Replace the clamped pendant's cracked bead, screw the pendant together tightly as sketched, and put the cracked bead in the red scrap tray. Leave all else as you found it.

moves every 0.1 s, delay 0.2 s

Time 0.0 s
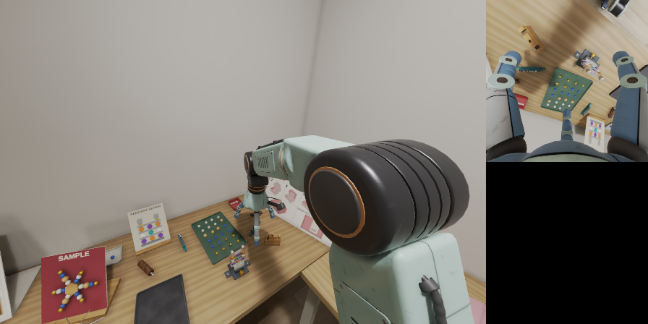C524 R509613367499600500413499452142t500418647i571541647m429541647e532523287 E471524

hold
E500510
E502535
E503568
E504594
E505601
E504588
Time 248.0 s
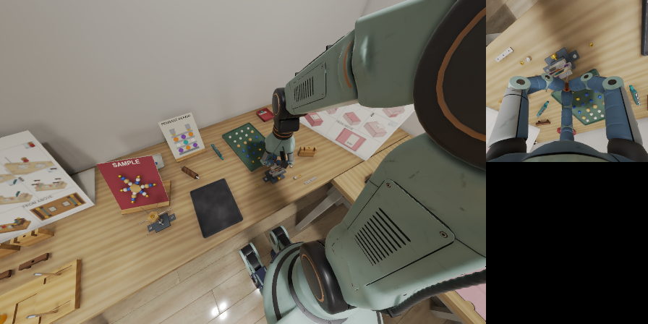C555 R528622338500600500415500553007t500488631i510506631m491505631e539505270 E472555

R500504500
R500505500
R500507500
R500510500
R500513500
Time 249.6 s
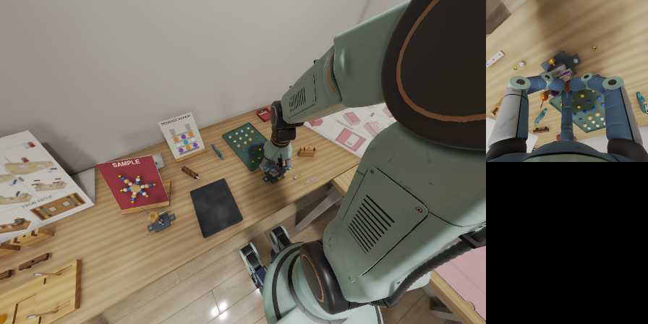C555 R528630338500600500415500553008t500488631i511506632m490506632e538507276 E472555

Ri502501499m498501499
Rm497502500
Ri502501500
Rt500499501i502501501
Rm499501501
Ri501501501
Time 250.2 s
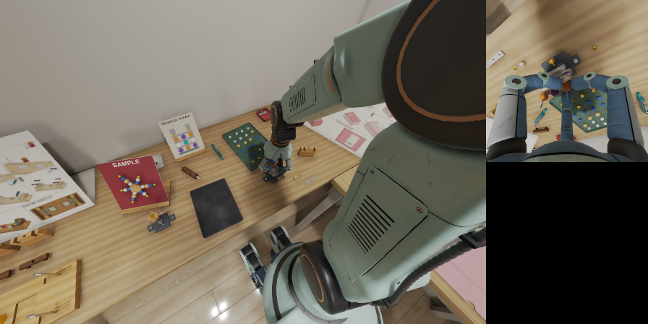C555 R528630338500600500415500553018t500483632i515508632m485508632e538507276 E472555

hold
Rm499500500
hold
R500496500
R500491500
R500488500
R500488500
R500487500
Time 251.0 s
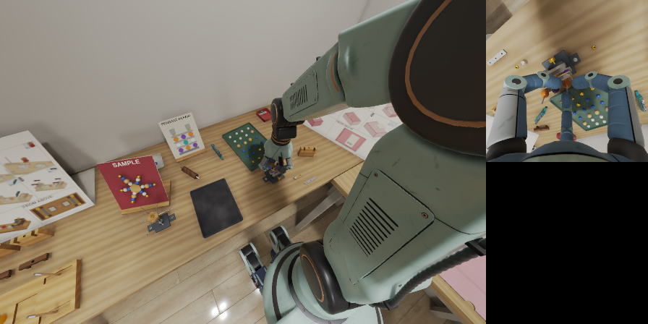C555 R528627338500600500415500553019t500482633i515509632m484509633e538506274 E472555

R501487500t500498500i502501500m498501500
R506487499500502500500
R513488499500505500500t500498500
R522493499500510500500
R530498498500514500500
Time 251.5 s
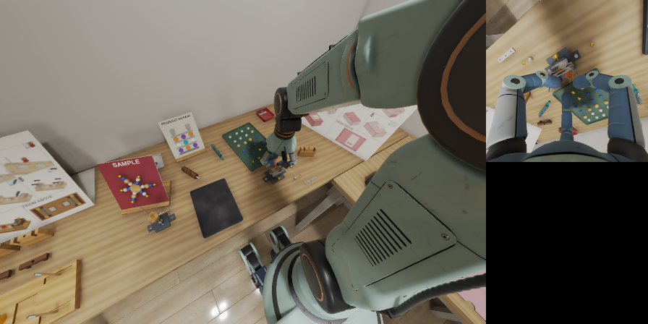C555 R530620338500600500417500555023t500481633i517510632m483510633e540505268 E472555

R538500497500516500500
R544500497500517499500
R548500497500517499500
R549501496500517499500
R545505496500516499500
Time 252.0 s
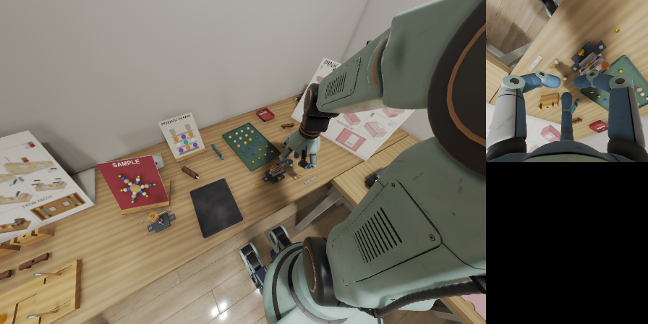C555 R551619336499600500436499577024t500480633i517510633m482510633e539505267 E472555

R539511497500514499500
R527524499499509499500
R514535500
R505538500
R501536499
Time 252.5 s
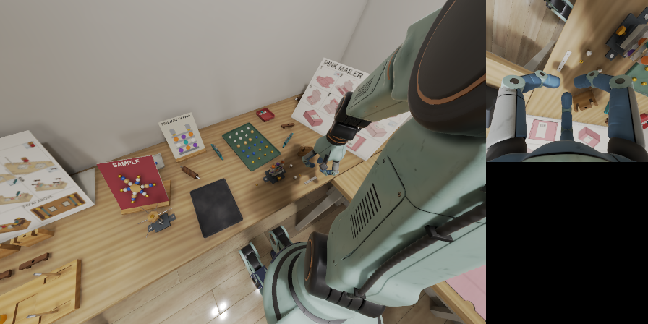C555 R569629335500600500453500588024t500480633i517510633m482510633e542507278 E472555

R500530499
R500523500
R500517500
R500511500
R500505500
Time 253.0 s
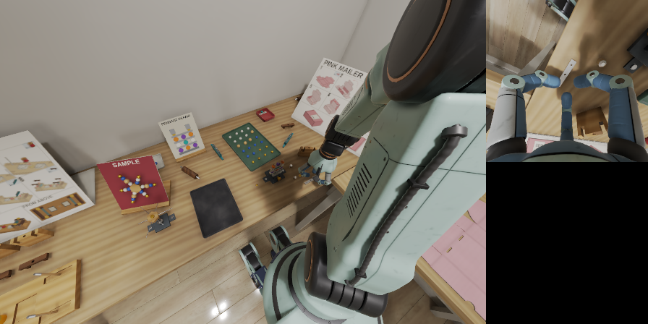C555 R569644335500600499453501588024t500480633i517510633m482510633e546511290 E472555

hold
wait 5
R500503500
R500507500
R500508500
R500508500
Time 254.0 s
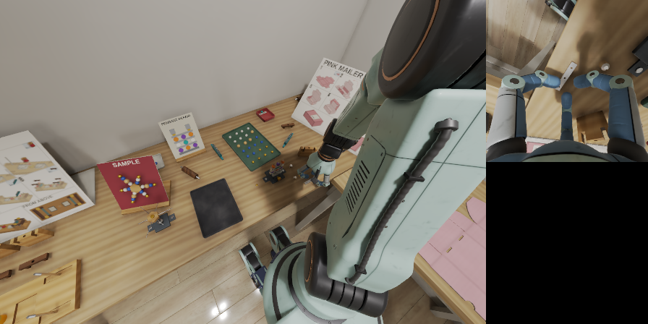C555 R569646335500600500453500588024t500480633i517510633m482510633e547511293 E472555

R499507500
R499506500
R500504500
hold
hold
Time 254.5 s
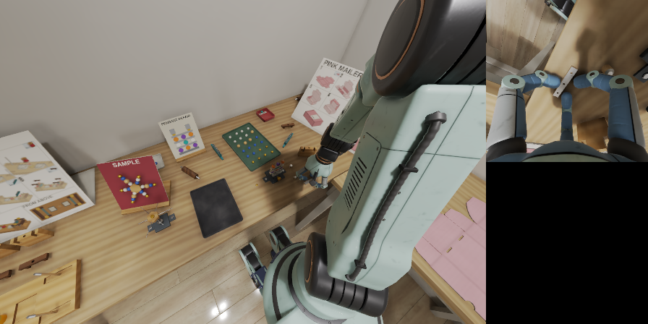C555 R569650335500600500453500588024t500480633i517510633m482510633e547513295 E472555

Rt500506500i496498500m505498500
hold
Ri496498500
Rt500504500i496497500m504497500
Rt500499500i496497500m504497500
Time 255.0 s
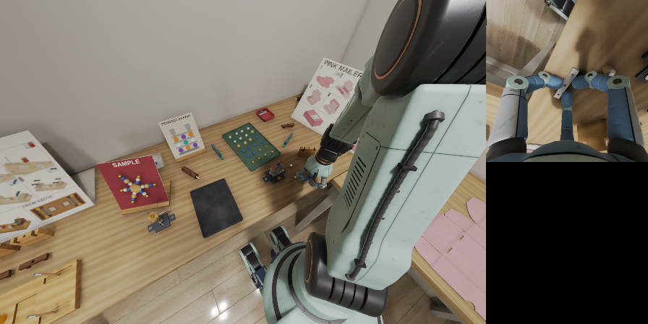C555 R569650335500600500453500588016t500485633i514508633m486508633e548513296 E472555

Ri496497500m500499500
Ri495497499
Rt500501499i499499499m501499499
Rt500503498i499499498m503498498
Rt500503499
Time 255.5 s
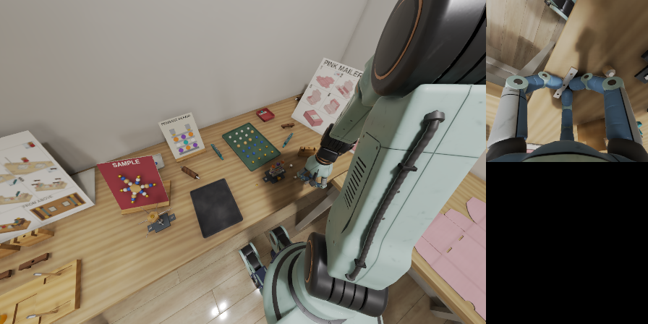C555 R569650335500600500453500588011t500484633i509506633m488507633e547513295 E472555

Rt500502499m502498499
Ri500498499
hold
R500500500
R500496500
R500492500
